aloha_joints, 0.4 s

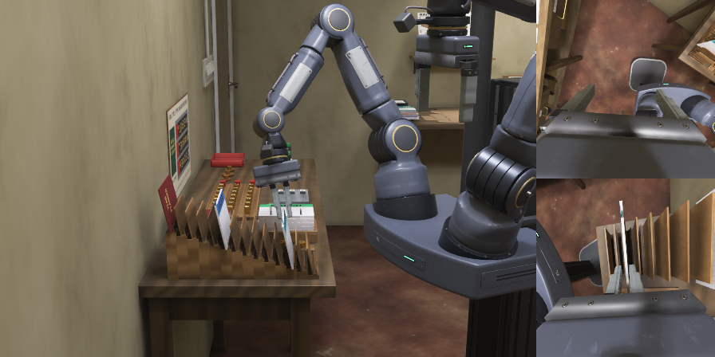R joints 4 21 1 117 3 43 -71, 385 -165 130, -2 38 -92, 90 -39 -18, 13. L joints 19 -11 18 84 -17 105 -6, 303 327 443, 0 0 -100, 0 -100 0, 110. Torso joints 568. Base. Camera 981 1258 619, -35 -90 -25, -93 37 -1
[0.330, -0.184, 0.315, 1.471, -0.303, 1.828, -0.100, 1.00, 0.078, 0.374, 0.010, 2.049, 0.057, 0.743, -1.241, 0.12, 0.568, 0.000, 0.000, 0.000]

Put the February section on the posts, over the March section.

[0.330, -0.184, 0.315, 1.471, -0.303, 1.829, -0.100, 1.00, 0.076, 0.374, 0.010, 2.048, 0.057, 0.744, -1.238, 0.00, 0.568, 0.000, 0.000, 0.000]
